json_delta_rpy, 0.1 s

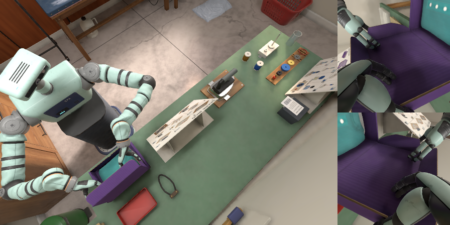R 628 -102 231, 79 -17 -59, 20 98 0, 60, tips 13 2 105, 18 76 105, 3 73 106. L 626 104 231, 79 17 -59, -21 98 1, 60, tips 14 -2 104, 17 -75 105, 2 -74 105. Base. Camera 804 227 1078, -31 20 -93, 64 77 -5

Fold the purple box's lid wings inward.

{"right": {"position": {"x": 0.4, "y": 5.6, "z": 0.0}, "rotation": {"roll": 0.1, "pitch": 0.0, "yaw": 0.8}, "grip": 0.71, "middle": {"middle_x": 0.5, "middle_y": -1.5, "middle_z": -0.2}}, "left": {"position": {"x": 0.5, "y": -5.8, "z": 0.2}, "rotation": {"roll": 0.0, "pitch": 0.0, "yaw": -0.8}, "grip": 0.58}}
